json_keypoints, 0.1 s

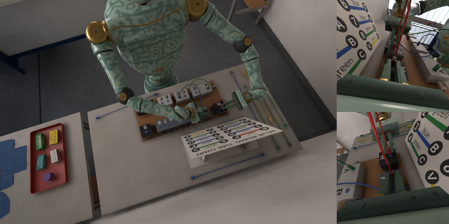R 493 184 895, 0 81 -59, 100 0 -1, 12. L 492 297 890, 0 -97 -26, -100 0 0, 12. Base. Camera 745 -57 1801, -33 3 -94, 29 96 -7
{"right": {"points": [493.4, 86.4, 965.4, 477.2, 183.8, 895.3, 508.8, 183.7, 895.1]}, "left": {"points": [492.5, 413.2, 921.2, 476.5, 297.2, 890.5, 508.1, 297.2, 890.4]}, "base": [0.0, 0.0, 0.000]}

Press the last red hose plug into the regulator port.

{"right": {"points": [494.4, 86.1, 957.1, 483.4, 182.5, 885.8, 503.4, 182.5, 885.5]}, "left": {"points": [493.2, 413.1, 917.2, 482.7, 297.5, 885.1, 502.7, 297.5, 885.0]}}
